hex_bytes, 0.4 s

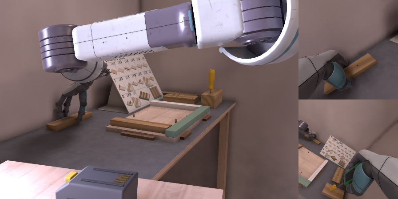R 347 -55 1679, 0 100 -1, -89 0 45, 35, tips 7 27 152, 30 78 153, 7 87 155. L -315 373 1377, 0 100 0, 90 0 -44, 63, tips 24 -41 154, 30 -124 155, 6 -124 154. Base. Camera 1259, 0 21 98, 100 0 0

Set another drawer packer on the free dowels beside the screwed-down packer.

800800800800800800D4280E7F680A80080080080080080080780787D800800800798800800800800800800800800800800800800
